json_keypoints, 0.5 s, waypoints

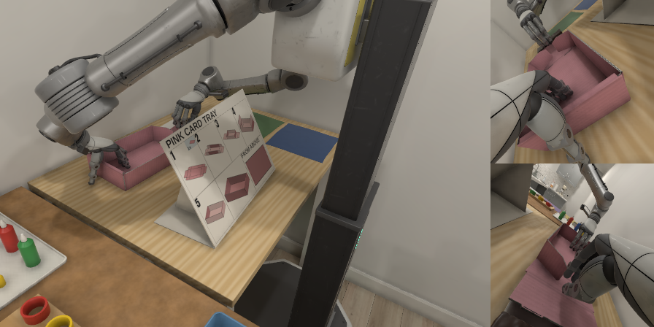R 536 -79 58, 2 38 -93, 5 93 38, 9, tips 16 38 135, 25 63 136, 7 63 136, -11 64 131. L 571 250 17, 1 -2 -100, 5 100 -2, 104, tips 9 10 133, 25 -112 135, 6 -112 135, -11 -113 132. Base. Camera -196 785 630, 40 -74 -54, -86 -51 7
{"right": {"points": [534.2, -123.6, 169.3, 535.8, -91.8, 52.8, 537.1, -65.3, 63.5], "thumb": [16.4, 37.9, 134.6], "index": [24.7, 62.7, 135.7], "middle": [6.8, 63.0, 135.6], "ring": [-11.1, 63.5, 131.0]}, "left": {"points": [570.3, 252.9, 137.0, 574.0, 311.9, 15.6, 567.8, 188.4, 18.4], "thumb": [8.8, 9.9, 133.1], "index": [25.1, -112.2, 134.8], "middle": [6.3, -112.0, 135.5], "ring": [-11.3, -112.6, 131.7]}, "base": [0.0, 0.0, 0.000]}

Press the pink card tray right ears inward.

{"right": {"points": [535.0, -100.0, 156.1, 537.4, -69.0, 39.4, 538.6, -42.8, 49.8], "thumb": [16.3, 38.0, 134.7], "index": [24.8, 61.8, 134.9], "middle": [6.8, 62.9, 135.6], "ring": [-11.1, 63.5, 131.1]}, "left": {"points": [570.3, 250.7, 131.4, 573.4, 312.8, 11.5, 567.2, 189.2, 11.2], "thumb": [8.3, 10.0, 133.0], "index": [25.1, -112.3, 134.7], "middle": [6.3, -114.9, 136.5], "ring": [-11.2, -112.8, 131.6]}}
